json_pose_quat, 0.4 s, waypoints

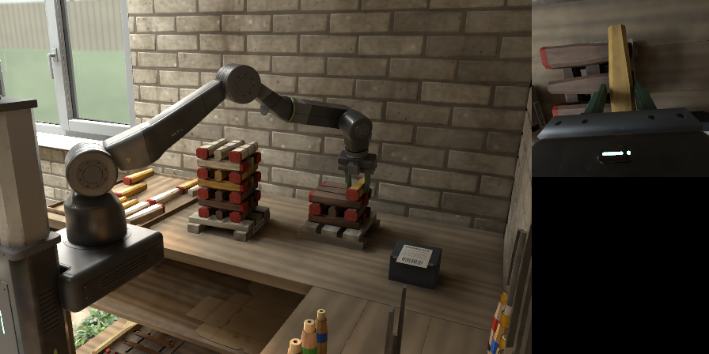R 677 -495 174, 34 2 -94, 3 -100 -1, 47. Base. Camera -689 -893 625, 84 45 -29, 48 -88 1
{"arm": {"position": [0.677, -0.495, 0.174], "rotation": [0.006, -0.985, -0.014, -0.174], "gripper": 0.047}, "base": [0.000, 0.000, 0.000]}

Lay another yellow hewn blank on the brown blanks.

{"arm": {"position": [0.676, -0.486, 0.222], "rotation": [0.006, -0.984, -0.038, -0.173]}}
